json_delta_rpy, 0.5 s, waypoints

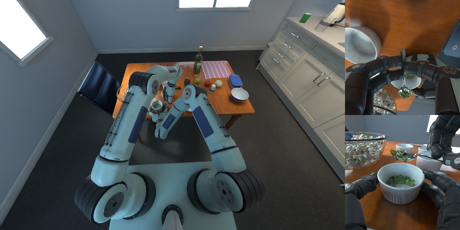R 677 91 782, 97 14 -21, 14 -99 0, 85, tips 0 -57 176, 15 51 178, -15 49 178. L 706 15 823, 2 24 -97, -97 -23 -7, 0, tips 0 13 158, 15 -9 160, -15 -9 160. Camera 42 -3 1576, 56 -3 -82, -5 -100 0

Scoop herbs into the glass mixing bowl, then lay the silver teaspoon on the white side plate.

{"right": {"position": {"x": 0.0, "y": -0.2, "z": 0.0}, "rotation": {"roll": 0.0, "pitch": 0.1, "yaw": 0.0}, "grip": 0.46, "thumb": {"thumb_x": 0.0, "thumb_y": 10.1, "thumb_z": -0.5}, "index": {"index_x": 0.0, "index_y": -7.1, "index_z": -0.5}, "middle": {"middle_x": 0.0, "middle_y": -7.2, "middle_z": -0.6}}, "left": {"position": {"x": 0.9, "y": 4.8, "z": 10.4}, "thumb": {"thumb_x": 0.0, "thumb_y": -3.7, "thumb_z": -2.6}, "index": {"index_x": 0.0, "index_y": 2.9, "index_z": -1.8}, "middle": {"middle_x": 0.0, "middle_y": 1.9, "middle_z": -1.3}}}
